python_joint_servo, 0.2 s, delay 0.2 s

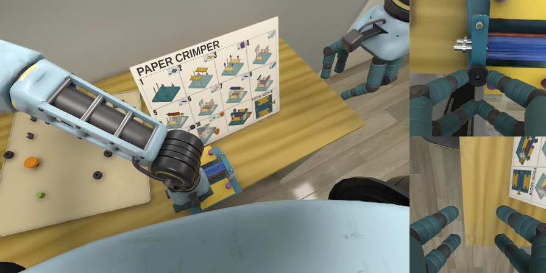R joints 101 91 -76 131 106 -109 28, 323 -343 305, 0 0 -100, 97 24 0, 40, tips 19 -28 131, 19 28 131, -19 28 131, -19 -28 132. L joints 104 7 -117 130 -92 58 44, 210 -4 97, -8 -2 -100, 24 -97 0, 15, tips 18 15 129, 19 -16 131, -19 -5 126, -19 4 126. Torso joints 763. Base. Head -13 63. Camera 115 -17 602, 44 -10 -89, -22 -98 0
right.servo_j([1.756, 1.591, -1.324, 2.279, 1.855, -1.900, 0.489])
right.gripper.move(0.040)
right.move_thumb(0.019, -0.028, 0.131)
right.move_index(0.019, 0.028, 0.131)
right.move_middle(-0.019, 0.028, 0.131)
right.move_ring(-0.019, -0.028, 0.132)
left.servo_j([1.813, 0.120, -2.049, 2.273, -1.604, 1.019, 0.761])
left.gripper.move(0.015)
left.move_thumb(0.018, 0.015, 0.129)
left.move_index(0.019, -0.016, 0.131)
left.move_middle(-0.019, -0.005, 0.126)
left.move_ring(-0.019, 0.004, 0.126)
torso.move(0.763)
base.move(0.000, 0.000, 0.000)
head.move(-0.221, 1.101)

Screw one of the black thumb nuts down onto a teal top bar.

right.servo_j([1.758, 1.588, -1.322, 2.276, 1.857, -1.903, 0.492])
left.servo_j([1.855, 0.104, -2.061, 2.277, -1.558, 1.077, -0.410])
left.gripper.move(0.000)
left.move_thumb(0.018, -0.017, 0.110)
left.move_index(0.019, 0.030, 0.094)
left.move_middle(-0.019, 0.028, 0.099)
left.move_ring(-0.019, -0.029, 0.098)
torso.move(0.761)
